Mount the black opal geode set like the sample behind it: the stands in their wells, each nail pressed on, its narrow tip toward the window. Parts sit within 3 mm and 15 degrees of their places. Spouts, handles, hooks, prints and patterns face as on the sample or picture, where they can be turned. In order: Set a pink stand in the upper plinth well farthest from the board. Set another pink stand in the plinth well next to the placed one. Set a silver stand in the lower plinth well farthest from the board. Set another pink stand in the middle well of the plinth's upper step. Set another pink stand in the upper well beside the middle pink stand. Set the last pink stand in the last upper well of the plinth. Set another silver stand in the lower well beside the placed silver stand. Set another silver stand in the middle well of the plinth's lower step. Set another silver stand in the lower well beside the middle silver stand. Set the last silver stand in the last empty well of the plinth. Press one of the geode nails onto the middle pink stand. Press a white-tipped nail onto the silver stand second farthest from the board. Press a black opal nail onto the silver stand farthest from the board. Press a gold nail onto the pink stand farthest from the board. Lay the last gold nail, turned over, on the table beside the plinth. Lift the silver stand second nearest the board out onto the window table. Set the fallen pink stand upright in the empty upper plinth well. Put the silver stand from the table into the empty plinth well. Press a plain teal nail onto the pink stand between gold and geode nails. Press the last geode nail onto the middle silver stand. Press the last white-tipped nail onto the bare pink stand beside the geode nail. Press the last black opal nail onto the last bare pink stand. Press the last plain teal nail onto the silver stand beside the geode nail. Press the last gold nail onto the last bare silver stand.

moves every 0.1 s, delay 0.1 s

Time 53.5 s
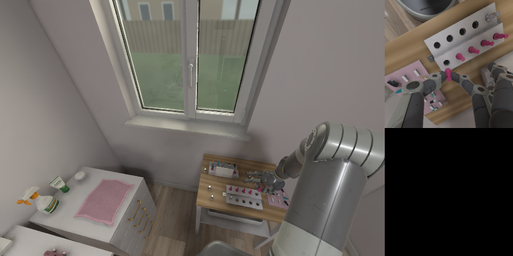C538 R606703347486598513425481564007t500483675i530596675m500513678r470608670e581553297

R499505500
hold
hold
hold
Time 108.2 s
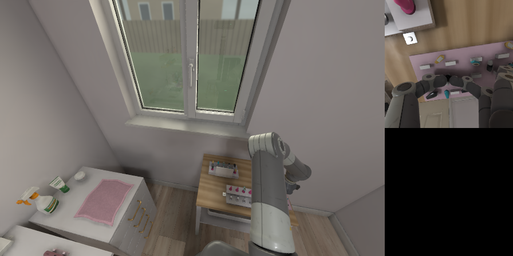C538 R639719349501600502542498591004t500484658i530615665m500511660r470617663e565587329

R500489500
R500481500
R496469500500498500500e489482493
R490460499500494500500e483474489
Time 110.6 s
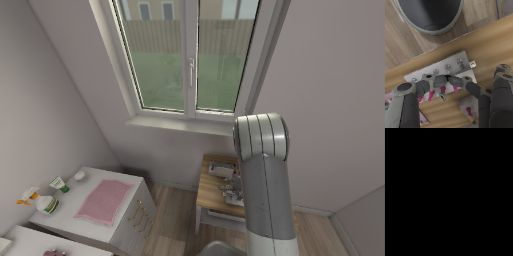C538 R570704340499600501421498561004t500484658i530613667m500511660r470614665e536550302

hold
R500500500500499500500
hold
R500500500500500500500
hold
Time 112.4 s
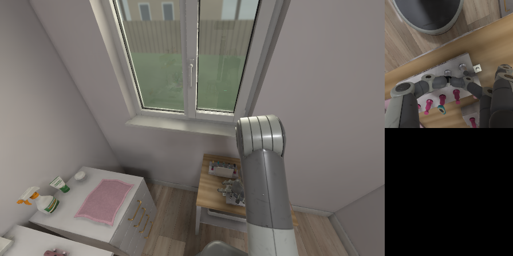C538 R570712340499600501421498561005t500484656i530615665m500512658r470615664e540555308

R500496500499486500500e500497497
R500497499500475500500e505497497
R500498499500474499500
R500500499500478499500
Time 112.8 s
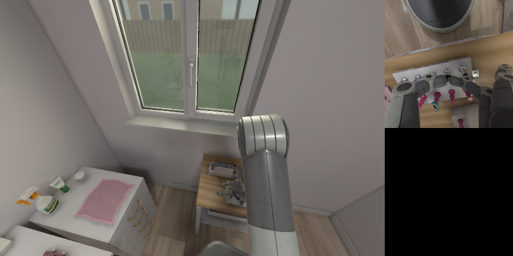C538 R570711339500600500405500531004t500484658i530615665m500511660r470615664e541554307

R500501500500487500500
hold
R500501500
hold
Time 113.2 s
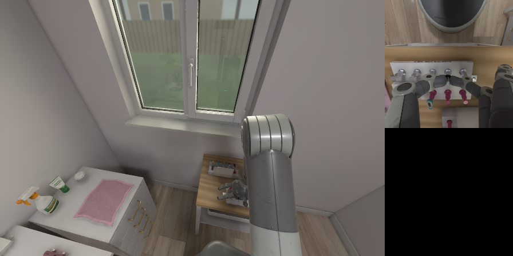C538 R570712339500600500403500524004t500484658i530615665m500511660r470615664e543553307

hold
R500498500
R500496500t500503498r500500501
R500496500i500504497r500499501
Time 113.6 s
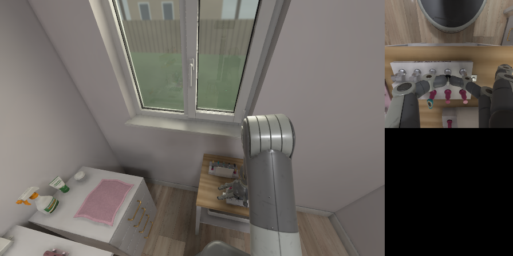C538 R570711339500600500403500524004t500484658i530615665m500511660r470616664e542553306

Ri500503497r500497502
Ri500502498r500497502
Rr500496502
Ri500495504r500496503
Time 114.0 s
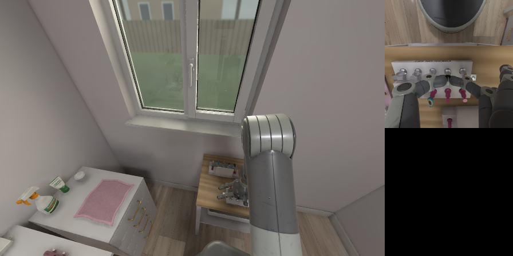C538 R570710339500600500403500525004t500484658i530617664m500511660r470612666e542553306

Ri500493505r500496503
Rt500503499i500495503m500496498
R500503500t500501499i500501499m500499499r500500499
R500505500t500499500i500506496m500501500r500502498
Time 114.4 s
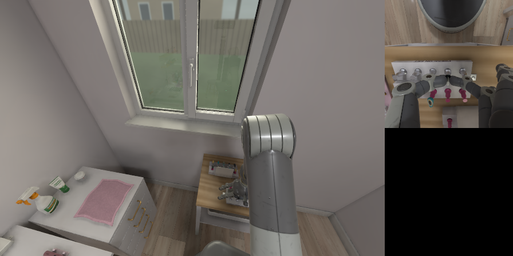C538 R570711339500600500403500525004t500484658i530612667m500511660r470609669e542553306

Rt500497500m500502500
Rt500496500m500504500
Rt500495500m500505500
Rt500495500i500504497m500508500r500507495
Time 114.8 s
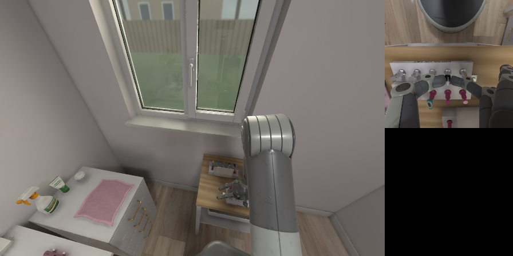C538 R570712339500600500403499525011t500480658i530617664m500514660r470611667e543553307

Ri500506495r500509494
Ri500506495r500509494
Ri500504496r500507495
Rt500497500i500503497m500503500r500505496
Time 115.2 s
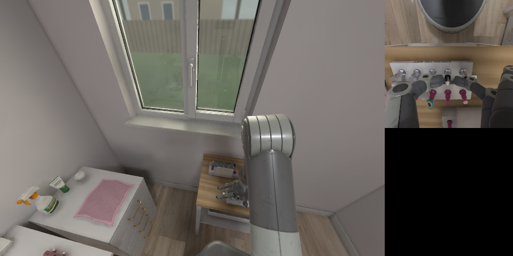C538 R570712339500600500403499525020t500477657i530623659m500520660r470621660e543553307

R500498500t500496500m500504500
R500495500r500502498
R502489500500502500500i500505496
R506485499500506500500r500501499
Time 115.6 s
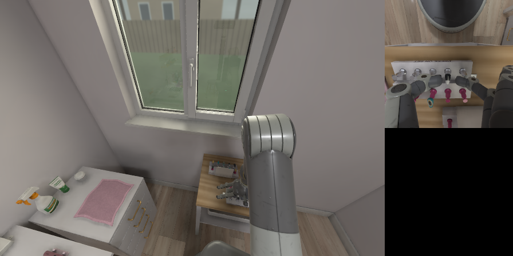C538 R570709339500600500403500526027t500474657i530622660m500524660r470624658e542552305

R518486499500516500500
R530490498499527500500i500501499
R537495499499534500500
R540499498500536500500e505510512
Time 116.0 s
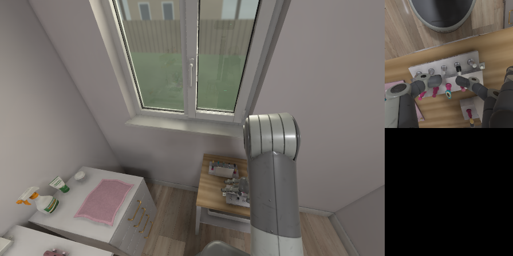C538 R582705339500600500419500559028t500473657i530625656m500524660r470625657e543551305

R541501498500536500500e506512514
R541500498500537500500e508513514
R541500498500537500500e508513515
R540500497501536500500e508515515
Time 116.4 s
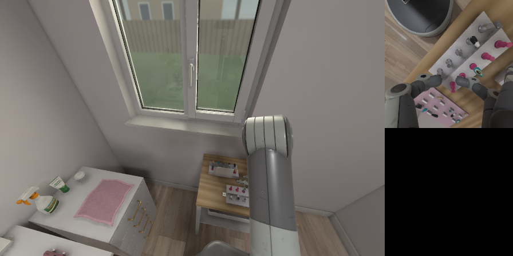C538 R600705338499600500464499593028t500473657i530625657m500524660r470625657e546557311

R540500498501537499500e509517515
R540500498500537499500e509518516
R540500498500536500500e511520517
R540500498500536500500e512522516
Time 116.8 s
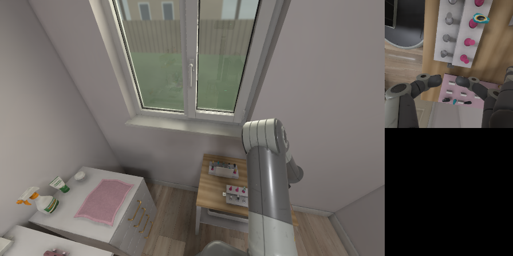C538 R618705337500600501520499598028t500473657i530625657m500524660r470625657e551566318

R541500498500536499500e512523515
R541500497501537499500e514524515
R540501498501537499500
R539502498500536500500
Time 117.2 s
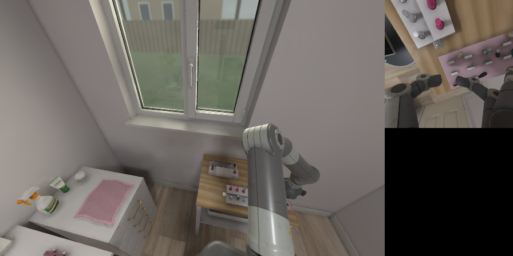C538 R636705336501600501569499572028t500473657i530625657m500524660r470625657e557577325

R533509498500530500500
R526516498501523499500
R515516499501513499500
R505511500
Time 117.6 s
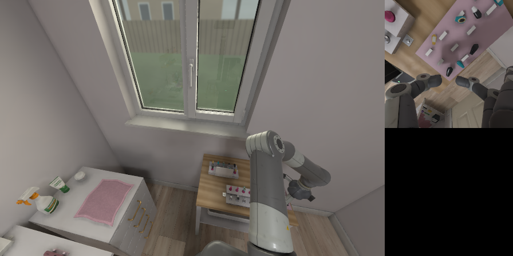C538 R647711335501600501591499542028t500473657i530625657m500524660r470625657e564587329

R500505501
hold
hold
hold
hold
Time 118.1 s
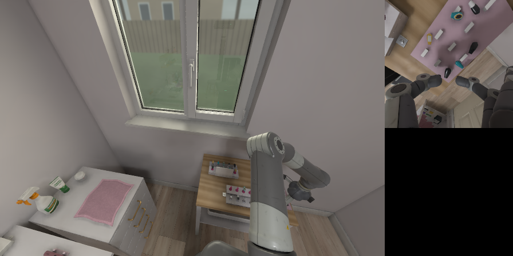C538 R647712336501600501590498543028t500473657i530625657m500524660r470625657e565588329

hold
R499507500t500505500m500495500e498507503
R499514500
R499517500m500495500
R500514500t500503500m500495500
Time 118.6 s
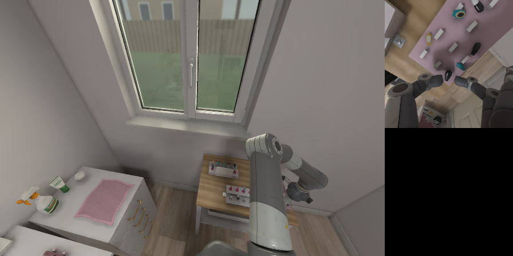C538 R647717336501600501590499543019t500478657i530625657m500520660r470625657e565591330

R500509499t500503501m500495500
Rm500495500
R500501500t500504500m500495500
Rt500504500m500495500
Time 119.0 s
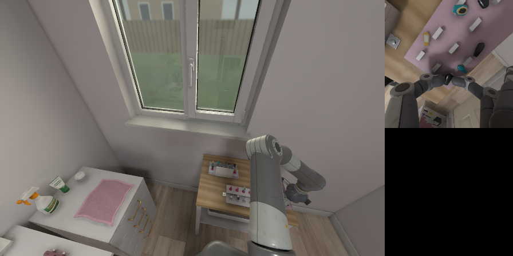C538 R647719336501600501590498543011t500480658i530625657m500514660r470625657e566592331

Rt500505499m500495500
Rt500501499i500499501m500498499
Rt500502498i500496503m500496498r500496503
Rt500501498i500495504m500496497r500493506
